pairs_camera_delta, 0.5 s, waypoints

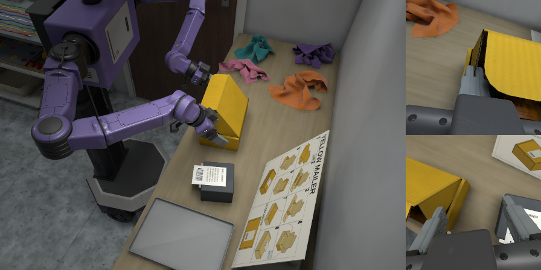R 52 -12 1029, 56 34 76, 31 76 -57, 86. L 76 -207 1262, 88 43 19, -21 73 -65, 2. Base. Camera 1766, 1 -64 -76

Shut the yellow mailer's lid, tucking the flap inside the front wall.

R: position x=+20 y=-96 z=+42 rotation rx=+7.3 ry=-37.8 rz=-21.6 | L: position x=+0 y=-1 z=+1 rotation rx=-0.2 ry=+0.2 rz=-0.2 grip=-2 | base forward=+0 left=+0 turn_left=+0.0
